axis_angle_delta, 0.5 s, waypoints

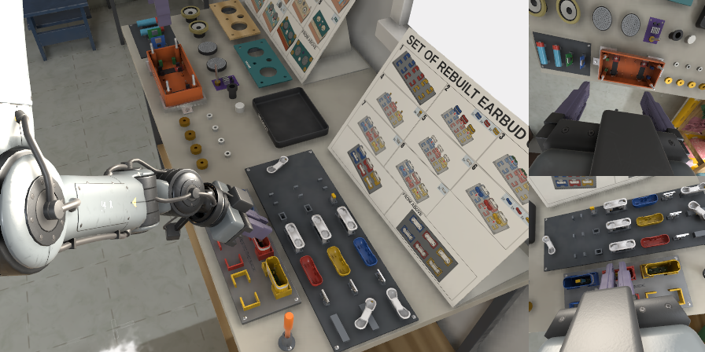R 267 -301 821, 65 0 -76, 0 -100 0, 10. L 240 270 945, 0 0 -100, 0 -100 0, 94. Base. Camera 87 -785 1552, 24 61 -75, 93 -36 0

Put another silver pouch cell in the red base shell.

right position: 0.0 0.0 -1.2; rotation: 0.84 0.04 -0.55 0.1; gripper: 0.7
left position: 0.0 0.0 0.0
